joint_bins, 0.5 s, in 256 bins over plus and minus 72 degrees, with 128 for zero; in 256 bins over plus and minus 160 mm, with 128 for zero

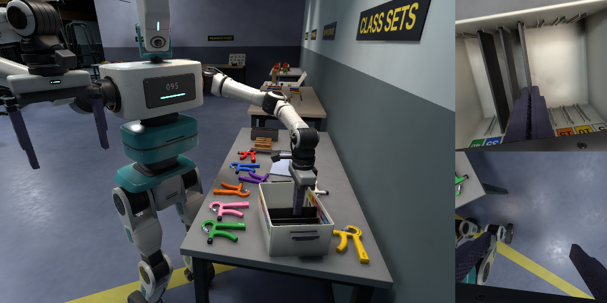R joints 15 117 11 121 -53 97 -147, 291 -369 386, 0 0 -100, 0 -100 0, 128. L joints 75 23 -84 65 -103 85 87, 568 164 82, 0 0 -100, -72 70 0, 3. Torso joints 386. Base. Camera 889 -494 606, -64 65 -40, 72 70 -1

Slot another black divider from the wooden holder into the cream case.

128 128 128 128 128 128 128 255 125 126 127 123 127 124 126 29 128 128 128 128
